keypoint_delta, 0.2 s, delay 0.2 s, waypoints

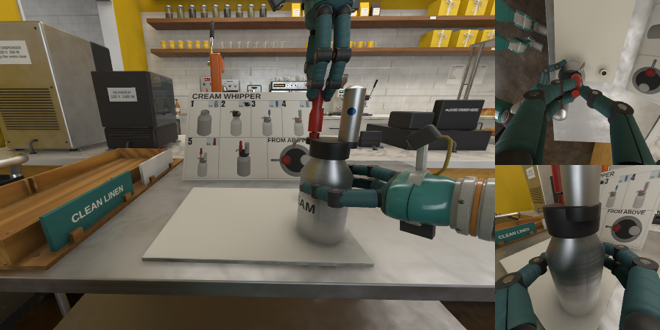R 133 121 302, -60 15 79, 80 0 60, 72, tips 0 -47 145, 12 41 146, -12 42 146. L 107 -22 318, 0 100 0, 0 0 100, 4, tips 0 11 145, 12 -9 146, -12 -11 146. Base. Head 25 17. Camera 224, 0 29 96, 100 0 0

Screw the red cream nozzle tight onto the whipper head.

R499500500513501508491499491t500542489i500468493m500468493 L500500500506500494494500505t500490496i500506498m500509496 B500501500 E499500
